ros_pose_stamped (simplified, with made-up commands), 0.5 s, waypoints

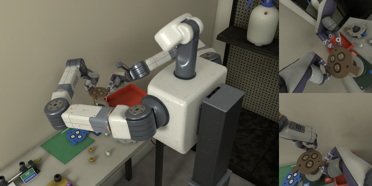R 534 -84 206, 28 53 -80, 87 -49 -3, 5, tips 16 32 124, 16 60 125, 7 45 62, -10 42 56, -22 42 51. L 622 -30 206, 26 3 -97, -1 100 3, 5, tips 16 -33 124, 17 -61 125, 6 -45 62, -10 -43 55, -22 -42 51. Base. Camera -473 859 1227, 52 -60 -61, -76 -65 -1
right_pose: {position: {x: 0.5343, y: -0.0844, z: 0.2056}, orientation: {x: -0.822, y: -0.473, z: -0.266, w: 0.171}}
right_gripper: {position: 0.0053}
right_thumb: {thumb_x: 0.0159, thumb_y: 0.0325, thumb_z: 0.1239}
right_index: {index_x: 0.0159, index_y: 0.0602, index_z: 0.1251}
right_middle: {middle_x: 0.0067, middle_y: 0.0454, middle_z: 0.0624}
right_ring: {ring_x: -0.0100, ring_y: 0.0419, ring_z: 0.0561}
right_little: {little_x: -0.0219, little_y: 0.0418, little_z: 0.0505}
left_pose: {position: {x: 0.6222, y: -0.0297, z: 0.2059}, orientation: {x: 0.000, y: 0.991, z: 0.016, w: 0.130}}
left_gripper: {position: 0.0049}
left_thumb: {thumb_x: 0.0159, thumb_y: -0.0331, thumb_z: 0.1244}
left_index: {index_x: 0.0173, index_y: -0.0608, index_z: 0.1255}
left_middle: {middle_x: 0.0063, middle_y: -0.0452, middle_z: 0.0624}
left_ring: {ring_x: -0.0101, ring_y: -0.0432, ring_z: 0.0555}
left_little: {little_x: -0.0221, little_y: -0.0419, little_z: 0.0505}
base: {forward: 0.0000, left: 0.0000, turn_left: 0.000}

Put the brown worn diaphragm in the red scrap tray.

right_pose: {position: {x: 0.5343, y: -0.0844, z: 0.2073}, orientation: {x: -0.822, y: -0.475, z: -0.265, w: 0.170}}
right_gripper: {position: 0.0000}
right_thumb: {thumb_x: 0.0186, thumb_y: 0.0525, thumb_z: 0.1169}
right_index: {index_x: 0.0195, index_y: 0.0412, index_z: 0.1176}
right_middle: {middle_x: 0.0067, middle_y: 0.0446, middle_z: 0.0629}
right_ring: {ring_x: -0.0104, ring_y: 0.0414, ring_z: 0.0568}
right_little: {little_x: -0.0214, little_y: 0.0414, little_z: 0.0507}
left_pose: {position: {x: 0.6220, y: -0.0292, z: 0.2196}, orientation: {x: -0.004, y: 0.991, z: 0.013, w: 0.130}}
left_gripper: {position: 0.0156}
left_thumb: {thumb_x: 0.0159, thumb_y: -0.0231, thumb_z: 0.1244}
left_index: {index_x: 0.0172, index_y: -0.0703, index_z: 0.1255}
left_middle: {middle_x: 0.0063, middle_y: -0.0447, middle_z: 0.0649}
left_ring: {ring_x: -0.0101, ring_y: -0.0423, ring_z: 0.0574}
left_little: {little_x: -0.0219, little_y: -0.0409, little_z: 0.0525}
base: {forward: -0.0001, left: 0.0003, turn_left: 0.000}
